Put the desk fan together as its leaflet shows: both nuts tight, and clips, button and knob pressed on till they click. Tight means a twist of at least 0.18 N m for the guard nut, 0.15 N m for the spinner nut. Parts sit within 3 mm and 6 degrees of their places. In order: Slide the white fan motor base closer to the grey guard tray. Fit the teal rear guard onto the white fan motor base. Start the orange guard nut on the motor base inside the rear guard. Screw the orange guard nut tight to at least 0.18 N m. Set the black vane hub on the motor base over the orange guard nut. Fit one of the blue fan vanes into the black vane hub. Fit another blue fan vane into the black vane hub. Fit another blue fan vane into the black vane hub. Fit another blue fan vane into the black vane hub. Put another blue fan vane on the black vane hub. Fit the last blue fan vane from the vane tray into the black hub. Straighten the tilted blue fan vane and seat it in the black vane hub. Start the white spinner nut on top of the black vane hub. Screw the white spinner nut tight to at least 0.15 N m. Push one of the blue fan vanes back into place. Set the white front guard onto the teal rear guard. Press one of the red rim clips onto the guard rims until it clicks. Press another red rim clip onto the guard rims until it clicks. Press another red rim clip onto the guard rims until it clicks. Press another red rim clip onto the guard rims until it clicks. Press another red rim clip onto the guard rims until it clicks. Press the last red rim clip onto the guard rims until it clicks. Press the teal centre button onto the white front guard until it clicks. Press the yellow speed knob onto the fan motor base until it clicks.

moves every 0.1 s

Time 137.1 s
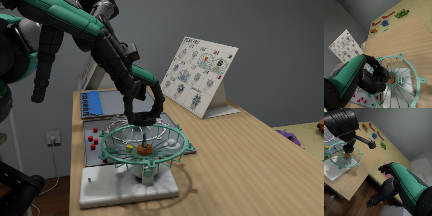C519 R472528351499600500591500540096t515488623i521606624m504606625r487607622l472604602e405526286 L490564412500600500425500434053t515487624i524419625m506419625r490457556l478458551e455502477

L500513500e501502499
hold
Lt502484498
hold
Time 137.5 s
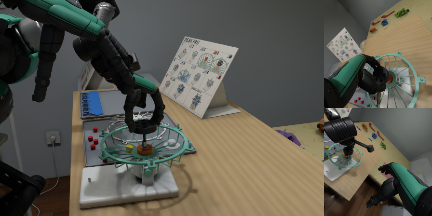C519 R472528352500600500591500540096t515488623i521606624m504606625r487607622l472604602e405526286 L490567412500600499425500434053t515487624i524419625m506419625r490457556l478458551e455502477

L500500500
hold
hold
L500500501
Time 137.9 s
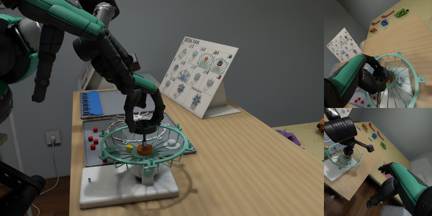C519 R472528351500600500591500540096t515488623i521606624m504606625r487607622l472604602e405526286 L490567412500600499424500434053t516487624i524419625m506419625r490457556l478458551e455502477

hold
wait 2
L499504500501500501500
L499509499502500502500
L499513499502500502500
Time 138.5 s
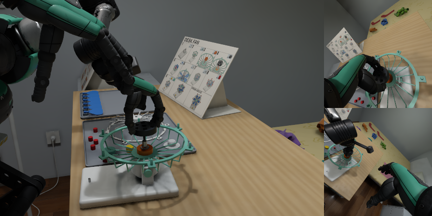C519 R472528352500600500591500540096t515488623i521606624m504606625r487607622l472604602e405526286 L490568412499600500424500435053t516487624i524419625m506419625r490457556l478458551e456503476

L500514499
L500509500
L500503500
Lt500485498
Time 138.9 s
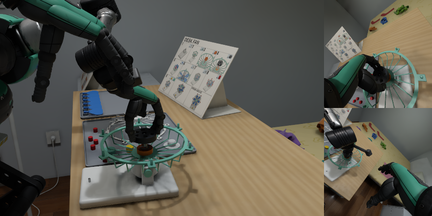C519 R472528352500600500591500540096t515488623i521606624m504606625r487607622l472604602e405526286 L490573412498600502424500434053t516487624i524419625m506419625r490457556l478458551e456505475

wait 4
L499499500
hold
hold
hold
L500500500
L500501500500501500500
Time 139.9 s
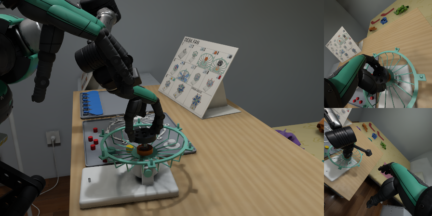C519 R472528351500600500591500540096t515488623i521606624m504606625r487607622l472604602e405526286 L490573412498600502424500434053t516487624i524419625m506419625r490457556l478458551e456505475

L500502500
L500503500
L500503500
L500502500
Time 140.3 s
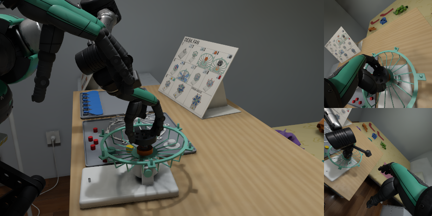C519 R472528351500600500591500540096t515488623i521606624m504606625r487607622l472604602e405526286 L490574412498600502424500435053t516487624i524419625m506419625r490457556l478458551e457506475

L500501500
L500501500t499485498m501508498
L500502500
hold
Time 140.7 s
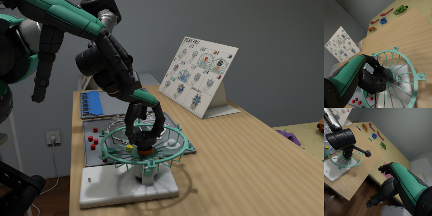C519 R472528351500600500591500540096t515488623i521606624m504606625r487607622l472604602e405526286 L490575412498600502424500435053t515487624i524419625m506419625r490457556l478458551e457506475

L499502500
L499502500
L499503500
L499503500
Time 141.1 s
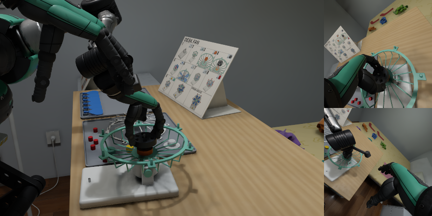C519 R472528351500600500591500540096t515488623i521606624m504606625r487607622l472604602e405526286 L490576412498600502424500435053t515487624i524419625m507419625r490457556l478458551e457507475

L500504500
L500504500
L499503500t502485498m500509498
L499501500
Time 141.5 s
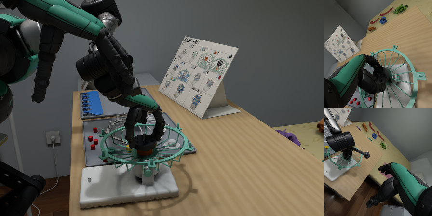C519 R472528351500600500591500540096t515488623i521606624m504606625r487607622l472604602e405526286 L490577412498600502424500435053t515487624i524419625m507419625r490457556l478458551e457507475

L499501500
L500501500
L500501500
hold
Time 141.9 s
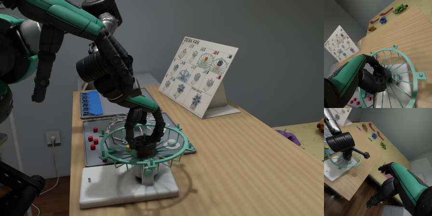C519 R472528352500600500591500540096t515488623i521606624m504606625r487607622l472604602e405526286 L490578412498600502424500435053t516487624i524419625m506419625r490457556l478458551e457508475

hold
Lt500492499i499504500m500504499
Lt500501500i500501500m500501500
Li500499500m500499500
Lt500501500i500498500m500498500
Lt500502500i500497500m500498500
Lt500503500i500497500m500497500
Lt500507500i500494500m500494500r500500503l500501503
L500500500t500505500r500501504
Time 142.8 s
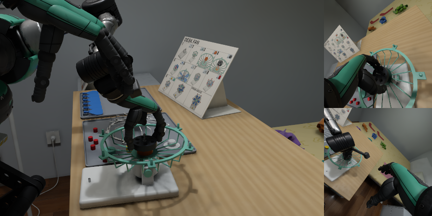C519 R472528351500600500591500540096t515488623i521606624m504606625r487607622l472604602e405526286 L490578412498600502424500435066t516494624i525413625m506413625r490457557l478459552e457508475

Li499497500r500502507l501502506
Ll500501503
L499494500r499500503
L499485500r500500502l501501503e496490501
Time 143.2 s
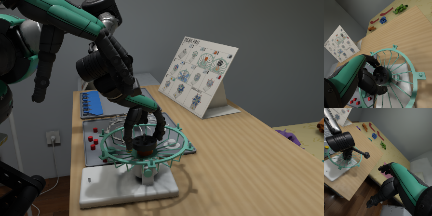C519 R472528351500600500591500540096t515488623i521606624m504606625r487607622l472604602e405526286 L490577412498600502424500435069t515495624i524411625m506411625r490459563l478460556e457508475

L500475500r500500502
L500466500
L500465500r500500502l500500502
L500470500e492483501
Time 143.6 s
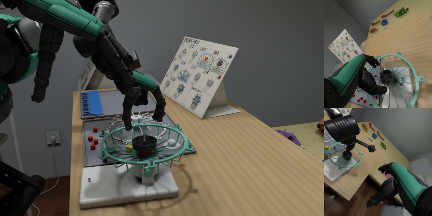C519 R472528351500600500591500540096t515488623i521606624m504606625r487607622l472604602e405526286 L490564411498600501424499435069t515495624i524411625m506411625r490459566l479461559e455502476

L500481500e493485498
hold
Lr500501500
hold
hold
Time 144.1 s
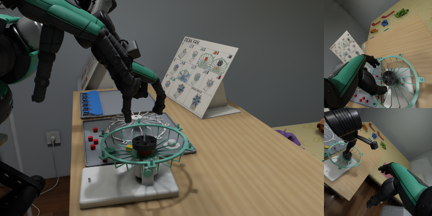C519 R472528351500600500591500540096t515488623i521606624m504606625r487607622l472604602e405526286 L490560411498600502424500435069t515495624i524411625m506411625r490460566l479461560e453498476

L499499500 B500497500
B498489500
B494478500
B491468500
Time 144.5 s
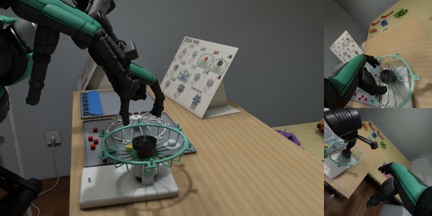C519 R471528346499600500591501540096t515488623i521606624m504606625r487607622l472604602e404526282 L488561406498600501424499435069t515495624i524411625m506411625r490460566l479461560e452498471

L498499495501500499500 B490460500
B489456500
B489455500
B489458500
